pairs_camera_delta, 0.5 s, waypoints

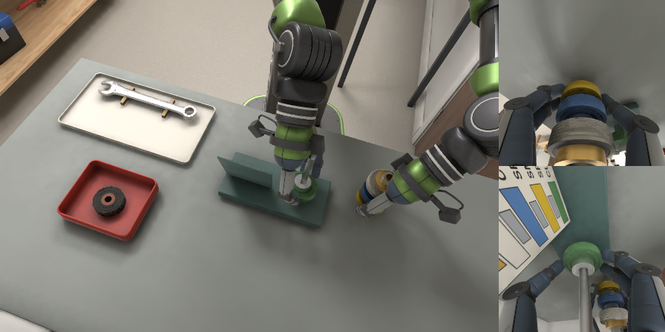R 95 33 620, 21 63 75, 48 -73 49, 51, tips 0 -34 145, 12 35 147, -12 34 146. L 231 60 635, -22 34 92, -77 52 -37, 49, tips 0 34 146, 12 -32 146, -12 -33 146. Base. Camera 596, 5 -53 -85

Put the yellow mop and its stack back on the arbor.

R: position x=+0 y=+0 z=+1 rotation rx=+0.0 ry=+0.0 rz=+0.0 grip=+13 thumb thumb_x=+0 thumb_y=-7 thumb_z=+0 index index_x=+0 index_y=+5 index_z=+0 middle middle_x=+0 middle_y=+5 middle_z=+0 | L: position x=+0 y=+0 z=-1 grip=-15 thumb thumb_x=+0 thumb_y=-21 thumb_z=-5 index index_x=+0 index_y=+16 index_z=-4 middle middle_x=+0 middle_y=+17 middle_z=-4 | base forward=+0 left=+0 turn_left=+0.0
